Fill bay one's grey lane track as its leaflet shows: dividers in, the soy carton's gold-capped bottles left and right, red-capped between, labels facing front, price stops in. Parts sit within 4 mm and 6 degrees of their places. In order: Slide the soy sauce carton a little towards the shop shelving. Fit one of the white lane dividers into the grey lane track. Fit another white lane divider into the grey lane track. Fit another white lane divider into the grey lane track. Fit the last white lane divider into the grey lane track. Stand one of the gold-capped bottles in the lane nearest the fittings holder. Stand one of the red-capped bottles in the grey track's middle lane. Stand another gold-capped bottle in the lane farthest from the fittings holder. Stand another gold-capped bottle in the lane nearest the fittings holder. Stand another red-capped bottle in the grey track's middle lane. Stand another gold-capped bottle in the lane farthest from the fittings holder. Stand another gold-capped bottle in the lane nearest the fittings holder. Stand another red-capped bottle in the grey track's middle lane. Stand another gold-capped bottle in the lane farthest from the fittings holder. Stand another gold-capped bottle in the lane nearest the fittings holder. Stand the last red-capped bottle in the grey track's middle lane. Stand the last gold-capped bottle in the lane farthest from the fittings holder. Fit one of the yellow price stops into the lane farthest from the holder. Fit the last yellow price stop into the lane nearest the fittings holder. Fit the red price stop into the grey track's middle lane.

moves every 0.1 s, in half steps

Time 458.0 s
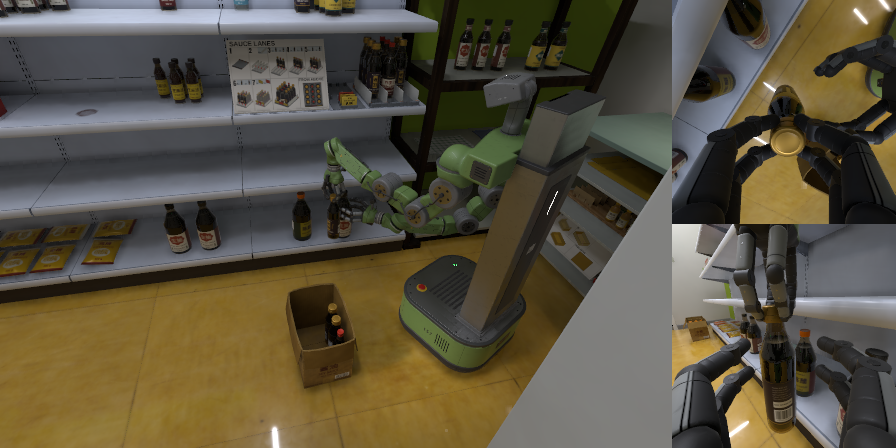C536 R519740610410500545545500590074t518455647i518545647m482545647r482456647e652734583 L501728616501600499575499434014t520518644i518488644m482487644r482519645e556681565

Li502538471m502538472r502459475
L503492503i502539470m502538472r502459475
L502492499i502539470m502538472r502459475
Li502539470m502538472r502459475
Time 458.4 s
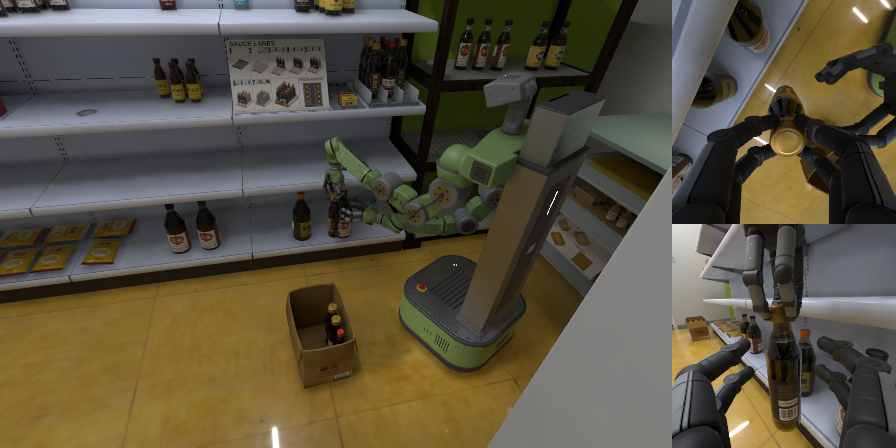C536 R519740610410500545545500590074t518455647i518545647m482545647r482456647e652734583 L502728619501600500573500432014t520518644i518488644m482487644r482519644e556681566

Li502539470m502538472r502459475
Li502539470m502538472r502459476
Li502539470m502538472r502459476
Li502539470m502538472r502459476
Li502539470m502538472r502459476
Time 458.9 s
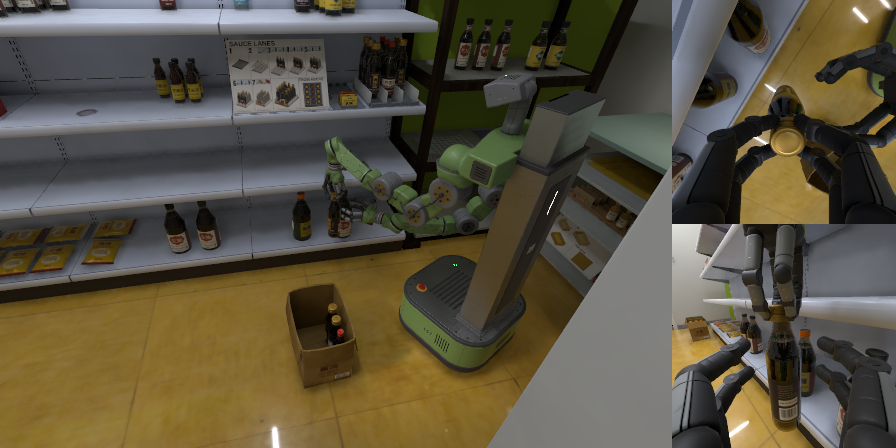C536 R519740610410500545545500590074t518455647i518545647m482545647r482456647e652734583 L502728618501600500573500432014t520518644i518488644m482487644r482519644e556681566

L502492499498498501500i502539470m502538472r502459476
L502492499498492501500i502539470m502538472r502459476
L503492500500480500500i502539470m502538472r502459476
L503492500500466500500i502539470m502538472r502459476
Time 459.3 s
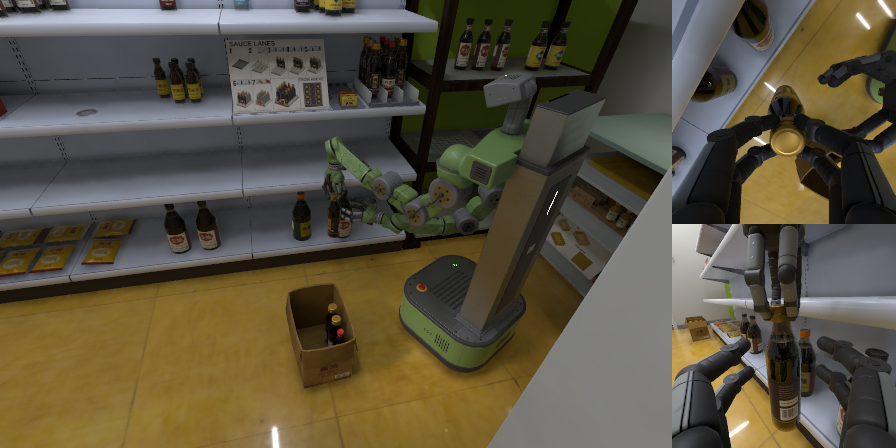C536 R519740610410500545545500590074t518455647i518545647m482545647r482456647e652734583 L502728618501600500580499440014t520518644i518488644m482487644r482519645e556680566

L502492499500450500500i502539470m502538472r502459476
L502490499500436500500i502539470m502538472r502459476
L503490500500424500500i502539470m502538472r502459476e498492501
L503492500498414501500i502539470m502538472r502459476e497500503
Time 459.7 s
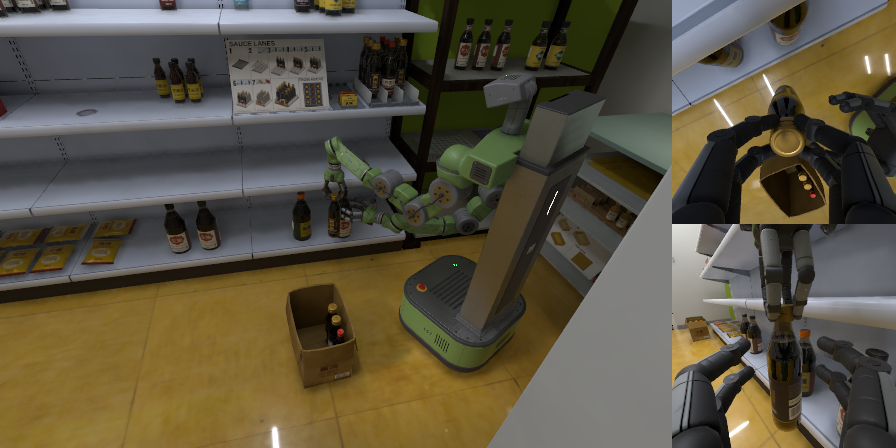C536 R519740610410500545545500590074t518455647i518545647m482545647r482456647e652734583 L502728618501600500599499486014t520518644i518488644m482487644r482519645e556678566

L502492499498406501500i502539470m502538472r502459476e497500503
L502490499500404500500i502539470m502538472r502459476e497494503
R502498499 L502490499500408500500i502539470m502538472r502459476e497498503
L503492500500416500500i502539470m502538472r502459476e497496503
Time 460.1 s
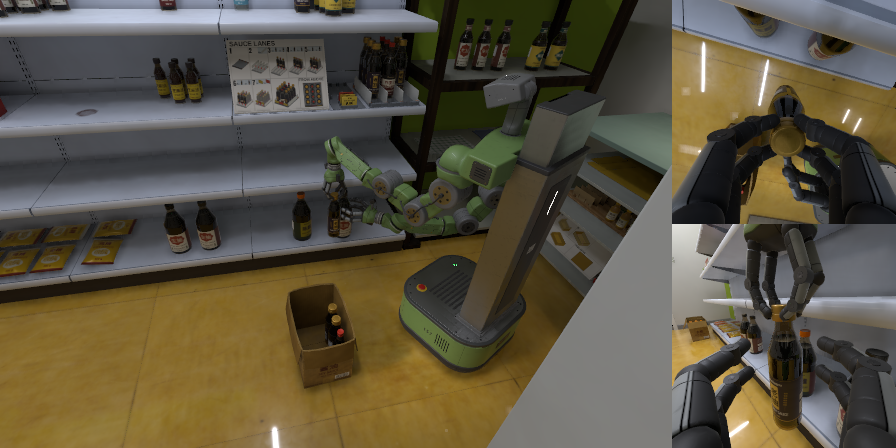C536 R519740610410500545545500590074t518455647i518545647m482545647r482456647e652734583 L501728618501600500589499545014t520518644i518488644m482487644r482519644e556678566

L503492500500430500500i502539470m502538472r502459476e497500503
Re498492501 L503492500500444500500i502539470m502538472r502459476e497500503
L502492499500460500500i502539470m502538472r502459476
L502492499500474500500i502539470m502538472r503459476
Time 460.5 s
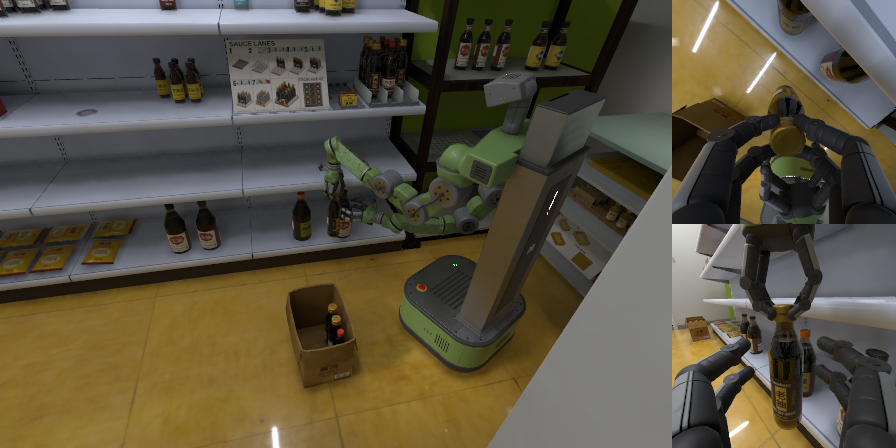C536 R519740610410500545545500590074t518455647i518545647m482545647r482456647e652733583 L501728618501600500561499579014t520518644i518488644m482487644r482519645e556678566

L503492497500486500500i502539470m502538472r503459476
L503490500500494500500i502539470m502538472r503459476
Li502539470m502538472r503459476
Li502539470m502538472r503459476
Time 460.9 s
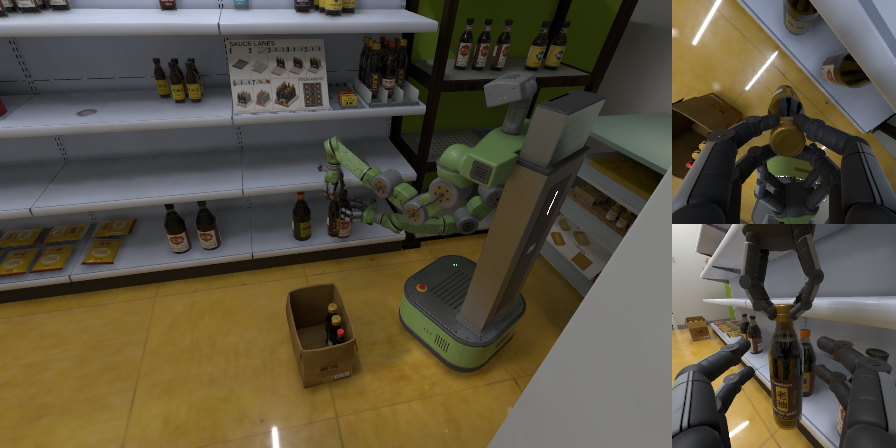C536 R519740610410500545545500590074t518455647i518545647m482545647r482456647e652733583 L502728618502600500557499582014t520518644i518488644m482487644r482519645e556678566

Li502539470m502538472r503459476
Li502539470m502538472r503459476
Li502539470m502538472r503459476
Li502539470m503538472r503459476
Li502539469m503538471r503459475
R497496503t500505500i500495500m500495500r500505500 Li502539469m503538471r503459475
R488496507 Li503539470m503538472r503459476
R476498515t500505500i500495500m500495500 Li503539470m503538472r503459476
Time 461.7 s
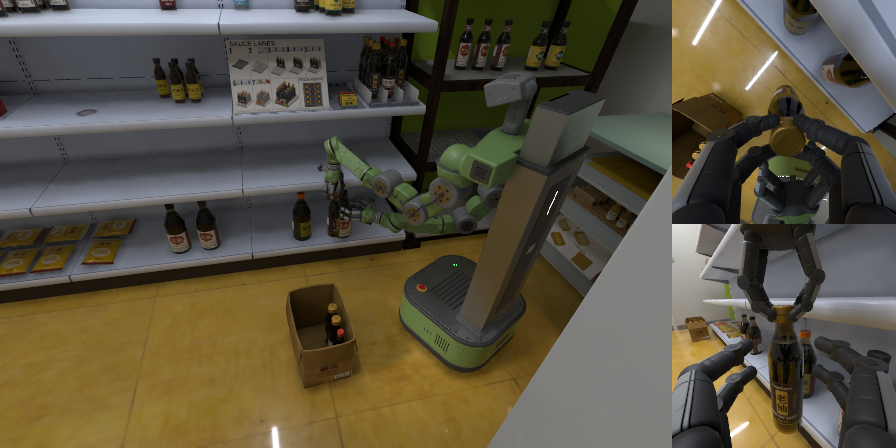C536 R517740611410500545545500590066t518460647i518541647m482541647r482459647e650733583 L502728618502600500557499582014t520518644i518488644m482487644r482519645e556678566

R459498523t500505500i500495500m500495500r500505500 Li503539470m503538472r503459476
R449496526i500493499m500493499r500507499 Li503539469m503538471r503459475
R451496525t500516497i500477496m500477496r500523495 Li503539469m503538471r503459475
R463498521t500504500i500495500m500495500r500505500 Li503539470m503538472r503459476
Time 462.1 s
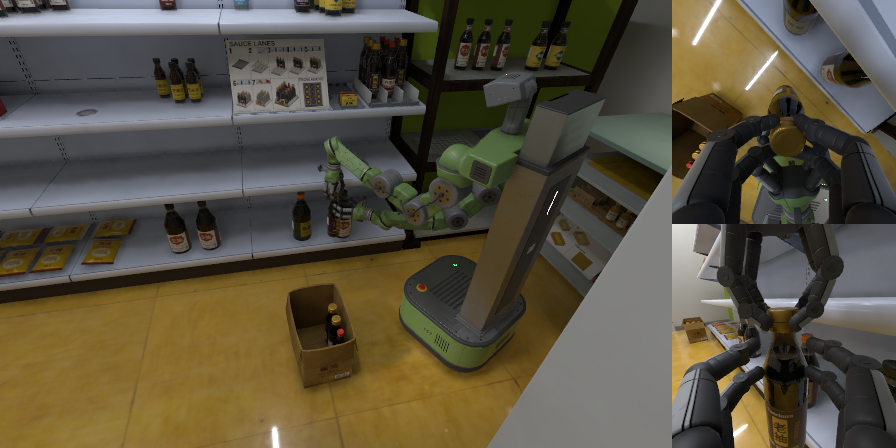C536 R507740616411500545545500589050t518466646i518532646m482532646r482468646e640728585 L502728618502600500557499582014t520518644i518488644m482487644r482519644e556678566

R473498514t500497500i500504501m500504501r500495501 Li503539470m503538472r503459476
R482498510i500511502m500507502r500492502 L504492499500500500500i503538471m503538471r503458475
R491496505r500494501 Li503538472m503537472r503458474
Rm500502500r500498500 Li503538470m503536473r503458474
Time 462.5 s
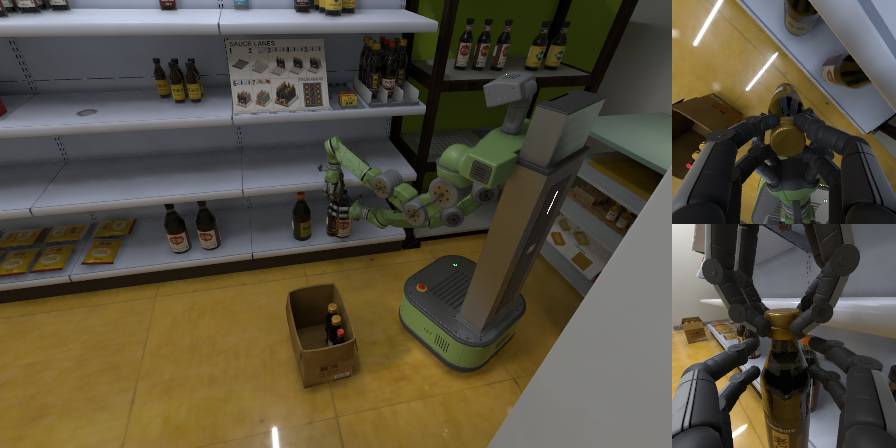C536 R503740619410500545545500590056t518464646i518536647m482538647r482462647e635726586 L501728618501600500557500582014t520518644i518488644m482488644r482520645e556678566

Rm500500499r500500499 Li503538471m503536473r503458474
Rm500499500 Li503538471m503537473r503458474
Rm500498500r500501500 Lt497476488i503538471m503537473r503458474
Li503538471m503537473r503458474
Li503538471m503537473r503458474
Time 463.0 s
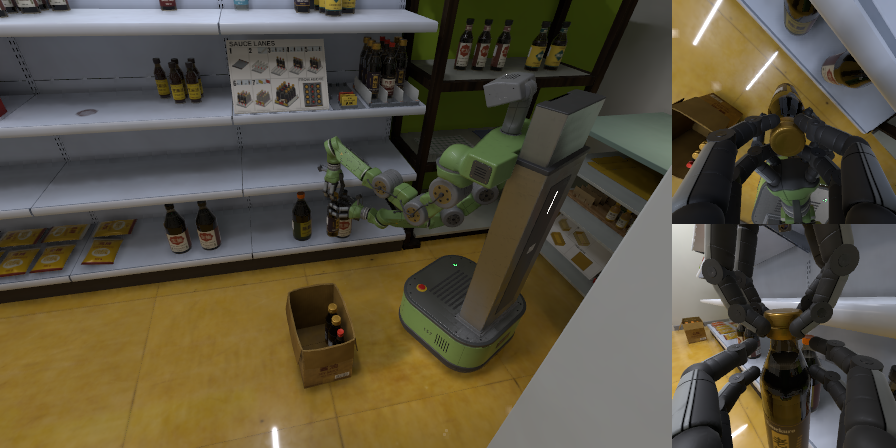C536 R503740618410500545545500590057t518464646i518536647m482538647r482463647e635726586 L501728618501600499557500582014t519518644i518488644m482487644r482520645e556678566

Lt498476488i503538471m503537473r503458475
Li503538471m503537473r503458475
Li503538471m503537473r503458475
Rm500498499 Li503538471m503537473r503458474
Rt500502501i500497500m500496500r500503500 Li503538471m503537473r503458474
Rt500508500i500491500m500499500r500508500 Li503538471m503537473r503458474
Rt500512500i500488500r500512500 Li503538471m503537473r503458474
Rt500512500i500488500r500500499 Li503538471m503537473r503458474
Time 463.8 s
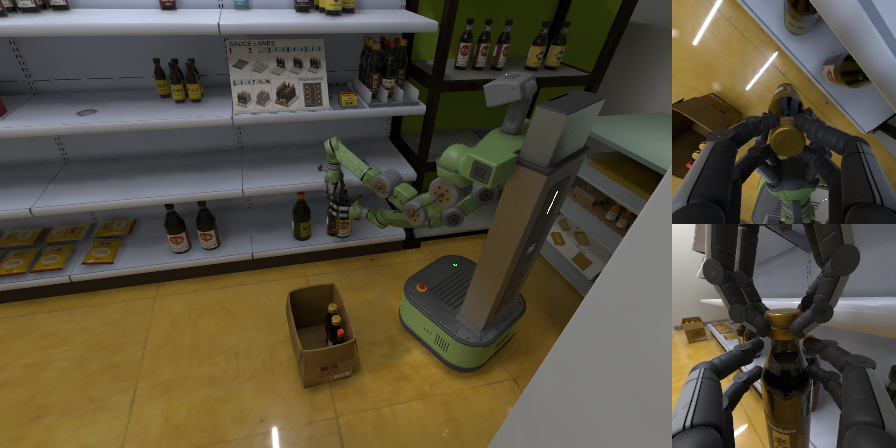C536 R503740618410500544544500590043t518471647i518529647m482538647r482467647e635726586 L501728618501600499557500582014t519518644i518488644m482487644r482520645e556678566

Rt500512500i500488500m500499500r500498500 Li503538471m503537473r503458474
Rt500502499i500495498m500492499r500508498 Li503538471m503537473r503458474
Rt500510495i500480492m500475494r500527493 Li503538471m503537473r503458474
Rt500521489i500466482m500460486r500543483 Li503538471m503537473r503458474
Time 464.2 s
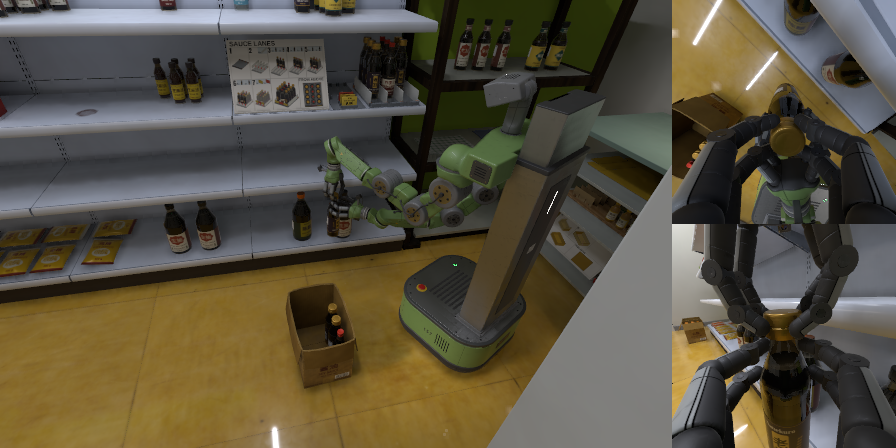C536 R503740619410500545545500590027t518479645i518522646m482535646r482468647e635726586 L501728618502600499557500582014t519518644i518488644m482487644r482520645e556678566

Rt500528486i500459476m500453480r500549476 Li503538471m503537473r503458474
Rt500529484i500456472m500449476r500552472 Li503538471m503537473r503458474
Ri500456473 Li503538471m503537473r503458475
Rt500528485 Li503538470m503537473r503458474
Li503539470m503537473r503458474
R504496499 Li503538470m503537473r503458474
R504490499e501494502 L502482499i503538471m503537473r503458475e498488501
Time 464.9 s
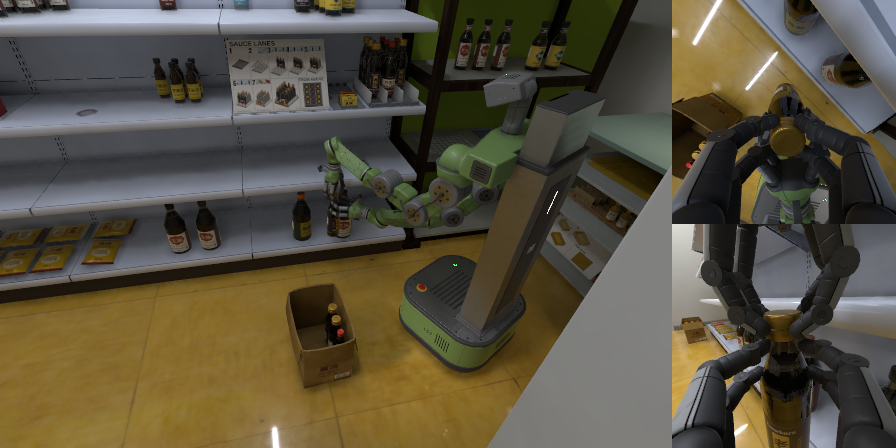C536 R503739619411501545545500589025t518481644i518521645m482534646r482469646e635726586 L502728618502600499557500582014t519518644i518488644m482487644r482520645e556678566

R504476499e501480502 L502468499i503539470m503537473r503458474e498474501
R504460499e500466500 L503454500i503538471m503537473r503458475e498460501
R504450499e501460502 L503442500i503538470m503537473r503458474e497452503
R504446499e501458502 L503440500t498476489i503538471m503537473r503458474e497448503
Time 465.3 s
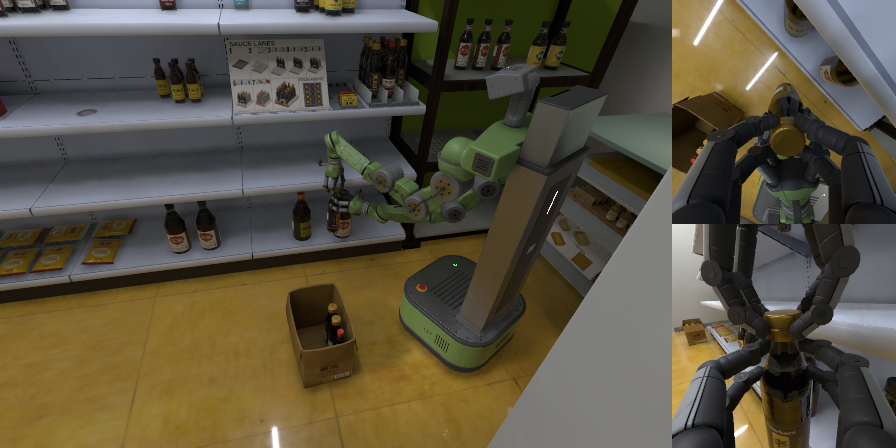C536 R503731619411500545545500589025t518481644i518521645m482534646r482469646e635720586 L502720618501600500557500582014t519518644i518488644m482487644r482520645e556671566

R504450499e501458502 L502442499i503538471m503537473r503458475e497450503
R504454499e500458500 L502448499i503538471m503537473r503458475e497452503
R504454499e500458500 L502448499t498476488i503539469m503537473r503458474e497454503
R504456499e500456500 L502448499i503539469m503537473r503458474e497454503
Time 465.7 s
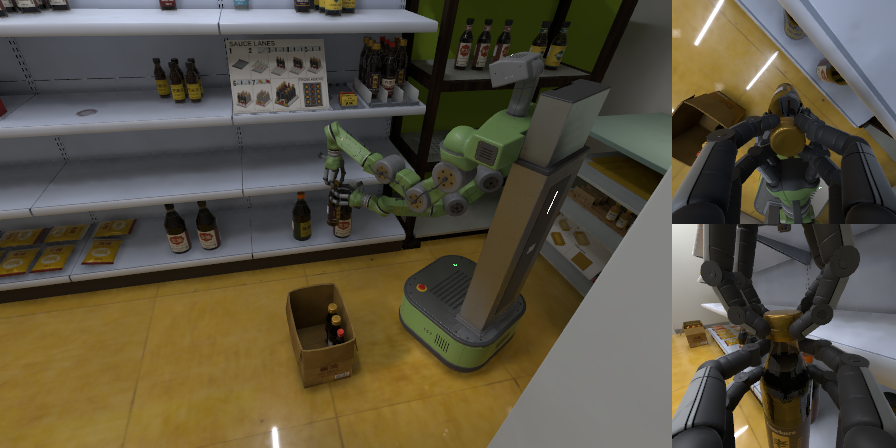C536 R503721619411501545545500589025t518481644i518521645m482534646r482469646e635711586 L502710618502600500557499582014t519518644i518488644m482488644r482520645e556661566

R504452499e498456501 L502446499i503539469m503537473r503458474e497452503
R504456499e500456500 L503448500i503538471m503537473r503458474e497452503
R504454499e498456501 L503448500i503539470m503537473r503458474e497452503
R504458499e498456501 L503452500i503538470m503537473r503458474e497456503
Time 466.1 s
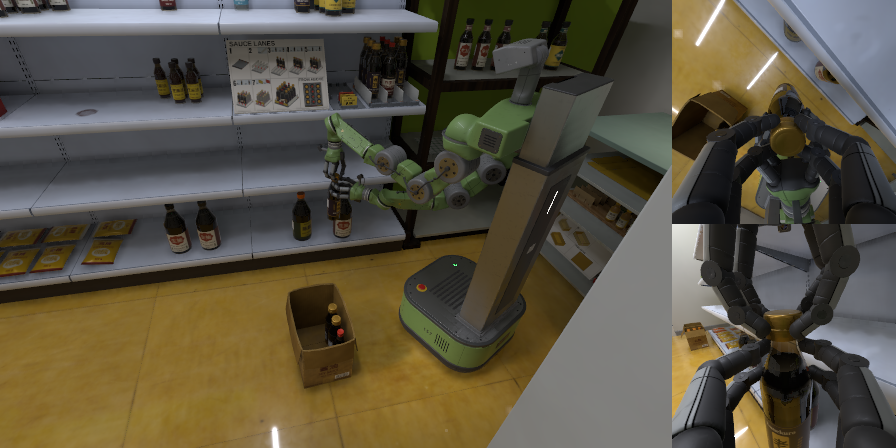C536 R503712619411501545545500589025t518481644i518521645m482534646r482469646e635701586 L502701618502600500557499582014t519518644i518488644m482488644r482520645e556652566

R504468499e498458501 L502462499i503539470m503537473r503458474e497464503
L502478499i503538470m503537473r503458474
Rt500527486i500457474r500551472 Li503539470m503537473r503458474
Li503539469m503537473r503458474
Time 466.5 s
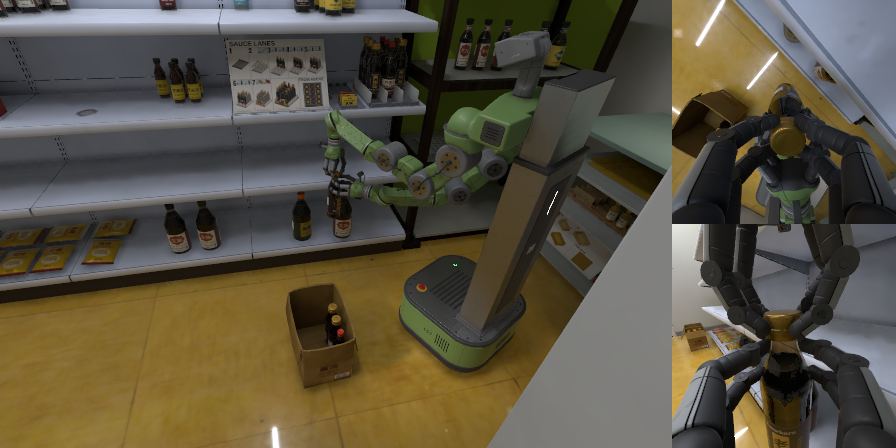C536 R503710619411501545545500589025t518481644i518521645m482534646r482469646e635696586 L502699618502600500557499582014t519518644i518488644m482488644r482520645e556648566

Li503539469m503537473r503458474
Li503539470m503537473r503458474
L503494500t499480491i502533478m502531480r503465481
Lt499492497i501514493m501513494r501485495
Lt500501500i500499500m500500501r500500501
